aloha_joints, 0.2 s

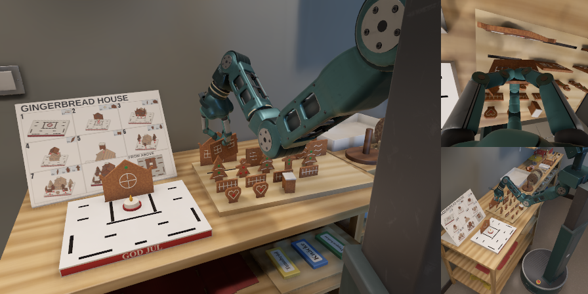R joints -24 43 86 25 -102 123, 573 241 129, 22 -13 -97, -4 -99 12, 3, tips 0 -8 150, 6 3 151, -13 8 152. Torso joints 635. Base. Camera -325 243 448, 93 0 -36, -1 -100 -2
[-0.427, 0.749, 1.505, 0.435, -1.781, 2.140, 0.02, 0.000, -0.008, 0.150, 0.006, 0.003, 0.151, -0.013, 0.008, 0.152, 0.635, 0.000, 0.000, 0.000]

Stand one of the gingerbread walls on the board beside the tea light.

[-0.509, 0.681, 1.691, 0.277, -1.876, 1.912, 0.00, 0.000, -0.002, 0.147, -0.006, -0.003, 0.144, 0.000, 0.000, 0.145, 0.635, 0.000, 0.000, 0.000]
